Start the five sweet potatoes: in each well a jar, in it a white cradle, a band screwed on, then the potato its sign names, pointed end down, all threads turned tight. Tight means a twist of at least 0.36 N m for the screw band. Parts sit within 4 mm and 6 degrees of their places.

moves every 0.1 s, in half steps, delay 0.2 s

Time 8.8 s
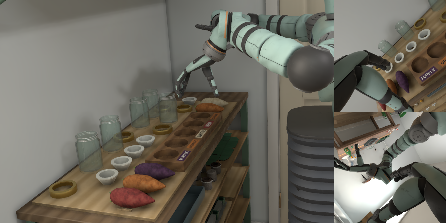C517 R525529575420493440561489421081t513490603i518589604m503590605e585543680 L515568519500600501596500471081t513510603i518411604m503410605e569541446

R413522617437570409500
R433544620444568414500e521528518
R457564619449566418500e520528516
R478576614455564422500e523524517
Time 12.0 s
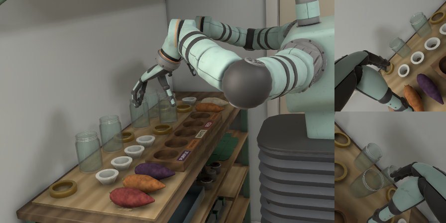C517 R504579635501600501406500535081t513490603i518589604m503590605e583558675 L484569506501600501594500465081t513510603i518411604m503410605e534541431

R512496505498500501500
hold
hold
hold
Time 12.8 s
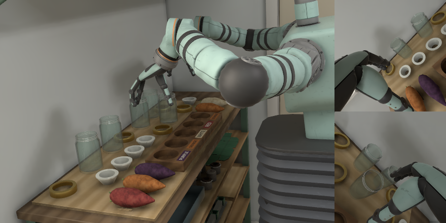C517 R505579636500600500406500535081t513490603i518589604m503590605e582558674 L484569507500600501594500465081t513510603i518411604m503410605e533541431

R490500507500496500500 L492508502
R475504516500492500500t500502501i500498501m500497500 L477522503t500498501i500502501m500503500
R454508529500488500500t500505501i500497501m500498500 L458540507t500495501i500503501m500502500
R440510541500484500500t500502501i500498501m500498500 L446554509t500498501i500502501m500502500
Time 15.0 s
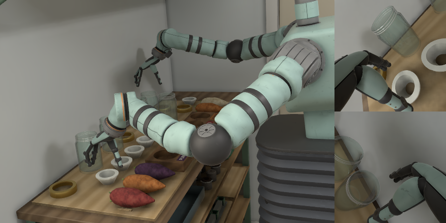C517 R471591660500600500400500501081t513492604i518586605m503587605e565566661 L445613515500600500594500465081t513508604i518414605m503413605e518580453

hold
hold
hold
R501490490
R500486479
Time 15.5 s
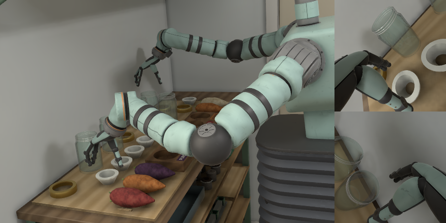C517 R471591660500600500400500501081t513492604i518586605m503587605e565566661 L445613515500600500594500465081t513508604i518414605m503413605e518580453

R499486473
R499488473 L502496499
R501494477
R501502481
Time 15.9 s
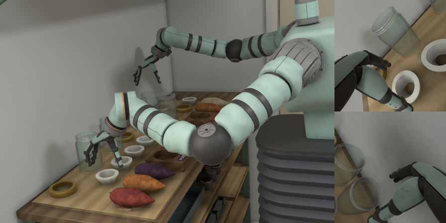C517 R470589655500600500400500501081t513492604i518586605m503587605e564565661 L445613515500600500594500465081t513508604i518414605m503413605e518580453

R501508488 L503496501
R501510493
R503506496
hold
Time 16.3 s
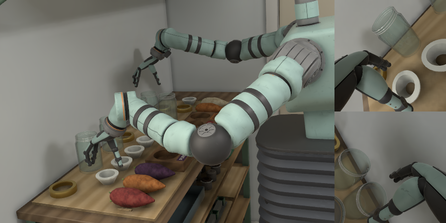C517 R470590652500600500400500501081t513492604i518586605m503587605e564566660 L445613515500600500594500465081t513508604i518414605m503413605e518580453

hold
hold
R503510501
R503524501
R503532501
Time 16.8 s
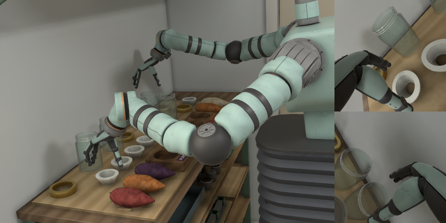C517 R470592651500600500400500501081t513492604i518586605m503587605e564567660 L445613515500600500594500465081t513508604i518414605m503413605e518580453

R504534500t500504500i500499500m500497500
R504528500t500510500i500493500m500492500
R502514499t500513500i500490500m500488500
R502504499t500505500m500489500
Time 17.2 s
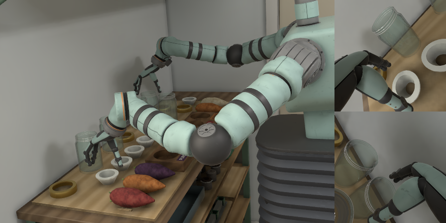C517 R470599652500600500400500501075t513496604i518583606m503584605e565571659 L445613515500600500594500465081t513508604i518414605m503413605e518580453

Rt499500500m500495500
R503498501t500506501i500499500m500499500
Rt501516501i500495501m500498500
Rt501524499i500490501m500495500
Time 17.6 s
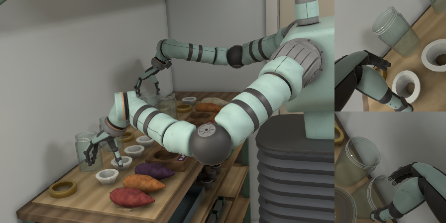C517 R470600651500600500400500501065t512500604i518577605m503576605e565571659 L445613515500600500594500465081t513508604i518414605m503413605e518580453

Rt501524498i499487500m500493499
Ri499486500m500492499
Rm500491499
Rt500521498
hold
R503494501
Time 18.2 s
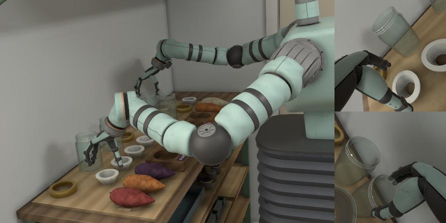C517 R470600652500600500400500501061t513504605i518578606m503577605e565571659 L445613515500600500594500465081t513508604i518414605m503413605e518580453

R504480503
R503460505
R503434505
R503410505
R504396503
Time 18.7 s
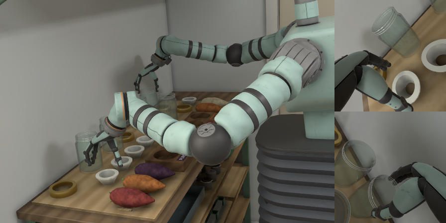C517 R470593653500600500400500501061t513504605i518578606m503577605e564567660 L445613515500600500594500465081t513508604i518414605m503413605e518580453

R505390497
R509392484
R517402468
R529426448
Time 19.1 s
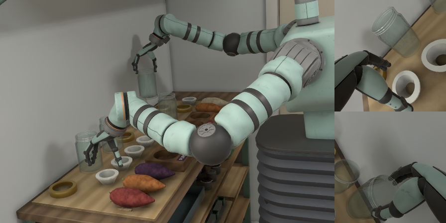C517 R471570651500600500400500501061t513504605i518578606m503577605e561555660 L445613515500600500594500465081t513508604i518414605m503413605e518580453

R538452432
R546482416
R550502407
R551516404
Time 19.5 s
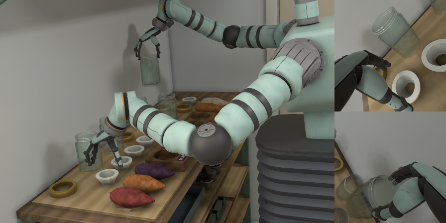C517 R478560637500600500400500501061t513504605i518578606m503577605e562551661 L445613515500600500594500465081t513508604i518414605m503413605e518580453

R550522403
R551524402
R551524402e485508485
R551524402e480506479
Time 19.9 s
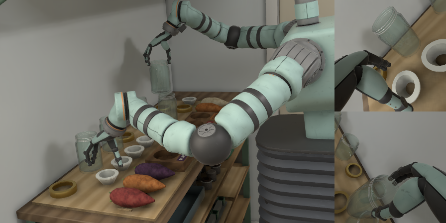C517 R488565616499600500400499501061t513504605i518578606m503577605e562552661 L445613515500600500594500465081t513508604i518414605m503413605e518580453

R551526404e475502475
R548536408e473506471
R546548416e474516469
R537560434e480532472
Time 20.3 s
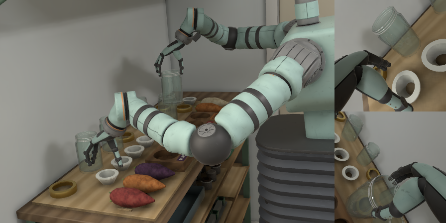C517 R499572595500600500400500501061t513504605i518578606m503577605e557552656 L445613514500600500594500465081t513508604i518414605m503413605e518580453

R527570453e489546476
R516560475
R509542491
R506522499
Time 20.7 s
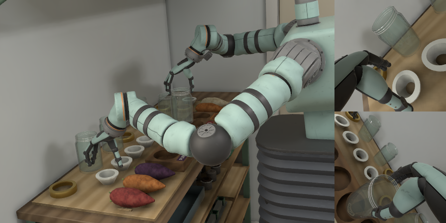C517 R504586584500600500400500501061t513504605i518578606m503577605e555560652 L445613514500600500594500465081t513508604i518414605m503413605e518579453

hold
hold
hold
hold
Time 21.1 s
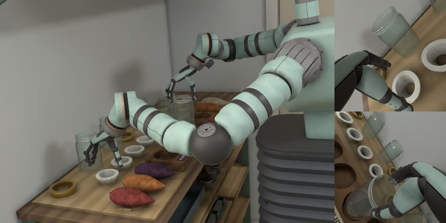C517 R504589584500600500400500501061t513504605i518578606m503577605e555563652 L445613515500600500594500465081t513508604i518414605m503413605e518579453

hold
R502496504
hold
hold
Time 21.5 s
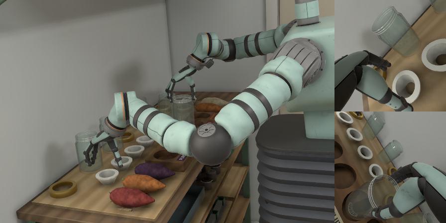C517 R504589584500600500400500501061t513504605i518578606m503577605e555563652 L445613514500600500594500465081t513508604i518414605m503413605e518579453

hold
R504500500 L503506501
R506504499 L501518502
R506508499 L501528502
R504510500499500498500 L503530501t500496500i500501500m500503500
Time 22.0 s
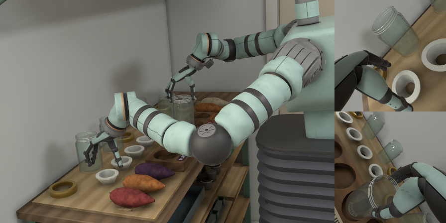C517 R504590584500600500400500501061t513504605i518578606m503577605e555563652 L445615514500600500594500465081t513508604i518414605m503413605e518581453

R504514500 L503522501t500490500i500507500m500509500
R503516501 L503510501t500488500i500510500m500512500
R503516501 L503502501t500495500m500510500
R504518500 Lt500495500i500501499m500505500
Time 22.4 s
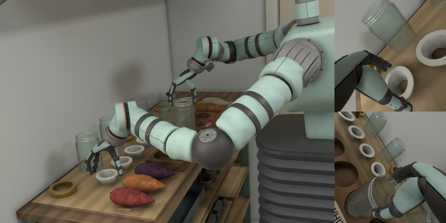C517 R505593584501600499400501501061t513504605i518578606m503577605e556566652 L445621514500600500594500465070t513501604i518419606m504419605e519583454

R503514501 Lt500493500m500499500
R503508501 Lt500484500i500505501m500502500
Lt501478499i500512501m500506500
Lt501479499i500514501m500508500
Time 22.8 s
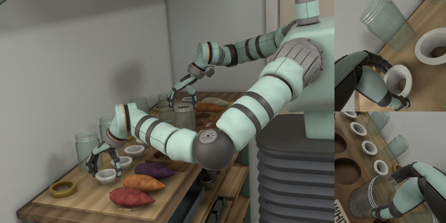C517 R505598584501600499400501501061t513504605i518578606m503577605e557569651 L445621514500600500594500465063t513497604i518422605m503423605e519583454

R504496503 Lt501479498i499516500m500510499
Li499515500
hold
Lt501478498
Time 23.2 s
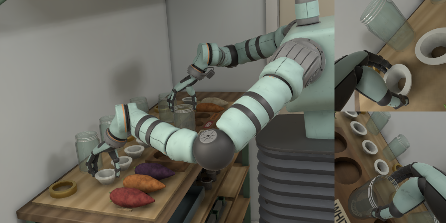C517 R505598584501600499400501501061t513504605i518578606m503577605e557569652 L445621514500600500594500465060t513495605i518423606m503423605e519583454

Rt499516499i499489500m501494500 L503494501
Rt500505500i500496500m500498500 L503480501t501480498i499513500m501508499
R503494501t500499500i500501500m500501500 L505462504i499512500m501507499
Ri500502500m500501500 L514450513t501481498
R503490501t500499500i500502500m500502500 L526444527t500481499
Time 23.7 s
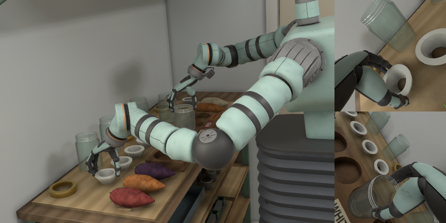C517 R505598584501600499400501501063t512502604i518578605m503578605e557569652 L445619515500600500594500465060t513496604i518423606m503424605e519582453

R503478501t500499500i500502500m500503500 L542444548t500482499i500511501
R503464505t500498500i500503500m500503500 L558448564t500483499i500510500m500506500
R500460521498498501500t500491500i500505500m500508500 L565452574t500484499
R494464540498496501500t500489499i500505500m500509500 L567456578t501483499
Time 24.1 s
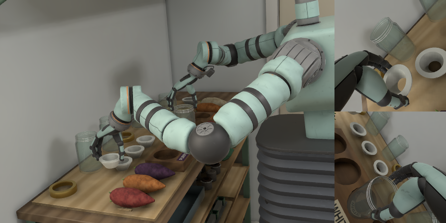C517 R505595584501600499400501501068t512500604i518581605m503580605e556566652 L451608522500600500594501465060t513496604i518423606m503424605e516578455

R485476569500494500500i500506499e534504538 L568458579
R480488593500492500500e550516546 L570458578t501484500
R477496605500490500500e557516547 L570460578i499510501
R478500607501490502500e557514542 L570460578t500485500m501506500
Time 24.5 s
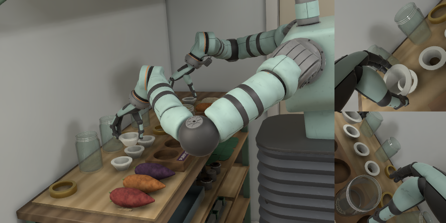C517 R502589595501600499400501497081t512490603i518588605m503589605e564565660 L466599539499600500594501465060t513496604i518423605m503423605e509576464

R478504607501490502500e550514534 L569460577t501482499i499511501m501507500
R477504608503492501500e544510526 L568460575t501479498i499514500m501508499
R476504606503492501500 L566460576t501478498
R477504605501490502500 L568460575
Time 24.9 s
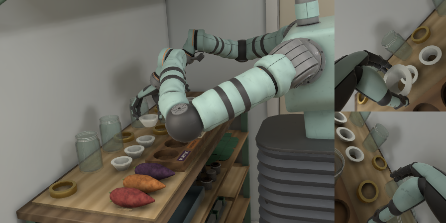C517 R496590619501600499401501489081t512489603i518589604m503590605e575568668 L481591556499600500594501465060t513496605i518423606m504424605e502570479

R477504605501490502500 L569464577e480454588
R477504605501492502500 L568468575t501478498e488456591
R477504605503492501500 L561486567e497468579
R475504605503490501500 L550504555e504488566
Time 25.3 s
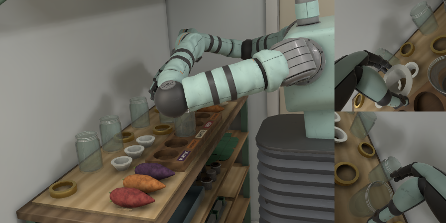C517 R491591643500600499402500482081t512489603i518589604m503590605e580568671 L495583573499600500594500465060t513496605i517423606m504424605e498559498

R475508600503490501500 L533518532
R477518596503490501500 L517526514
R479534584503492501500 L505516502
R482552571503492501500 L503504496
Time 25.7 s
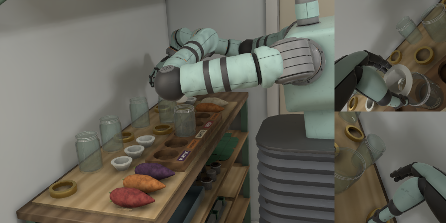C517 R485594666501600499403500475081t512489603i518589604m503590605e577567669 L504586584500600500594500465060t513496605i517423606m504424605e498559508

R489570551503492501500
R494578531503492501500
R498566513503494501500
R499544503503496501500
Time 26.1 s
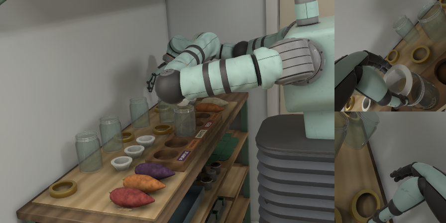C517 R482607681500600499405500469081t512489603i518589604m503590605e571570664 L505587584500600500594500465060t513496605i517423606m504424605e498560508

R501520497
R502504495
hold
hold
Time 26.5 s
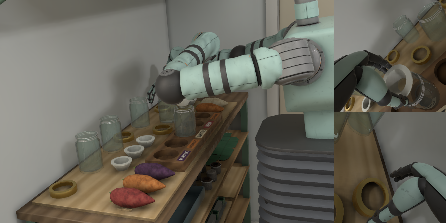C517 R481616683500600500406500467081t512489603i518589604m503590605e569572662 L505587584500600500594500465060t513496605i517423606m504424605e498559508

hold
hold
R502494495
R502494492 L502498495
R502494492
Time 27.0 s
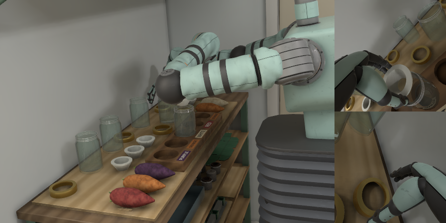C517 R481616682500600500406500467081t512489603i518589604m503590605e569572662 L505587584500600500594500465060t513496605i517423606m504424605e498560508

hold
hold
R503498496 L501498497
R503508496 L504508498
R503518494 L505518497
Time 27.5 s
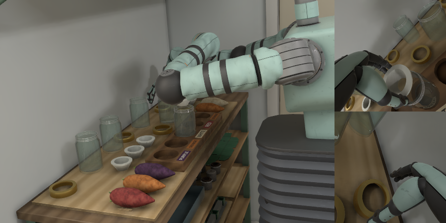C517 R481616682500600500406500467081t512489603i518589604m503590605e569572662 L505587584500600500594500465060t513496605i517423606m504424605e498560507

R503528494 L505526497
R504530495t500503501i500497501m500497500 L504528498
R503522496t500508501i500492501m500492500 L502522499e508532498
R503512496i500492501m500498500 L503514496t500484499i500510500m500506500
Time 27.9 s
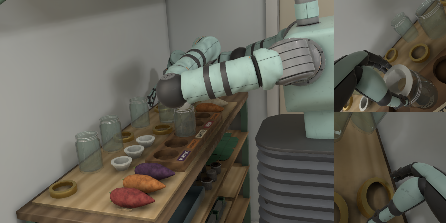C517 R481622681500600500406500467081t512489603i518589604m503589605e569575661 L505592584500600500594500465060t513496605i517423606m504424605e499564507

R503502496t500507502i500496501m500497500 L503506496t500495500i500503500m500502500
Rt501512502i500493501m500495500 L503498496t500501500i500499500m500499500
Rt501520502i499487502m501492500 Lt500501500i500499500m500499500
L501492497t500501500i500498500m500498500
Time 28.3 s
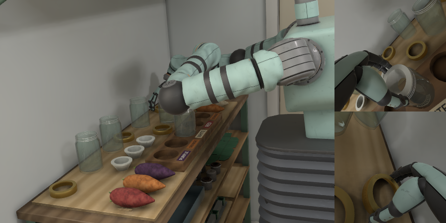C517 R481625681500600500406500467076t512496605i518583606m503585605e568575660 L505596584500600500594500465061t513497605i518422605m503423605e500567507

Rt501519501i499486501m500493500 L501482497t500502500i500498500m500498500
R504494498 L501472497502500499500i500498500m500497500
R504478498 L499478489510500497500t500508500i500493500m500493500
R503458496500498500500t500519501 L497490481519500494500t500511499i500492499m500490500
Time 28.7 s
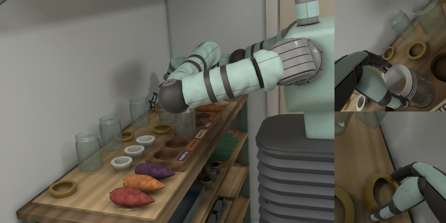C517 R481625681500600500406500467072t513498605i518582606m503582605e568575660 L505593583500600500594500465066t513499604i518420605m503421605e499564507

R502438495500486500500 L492496473527500490500
R503422494500474500500 L490500469532500487500i500498499e519568430
R504416491500466500500 L489504467535500488500
R505414484500462500500 L492508468536500487500
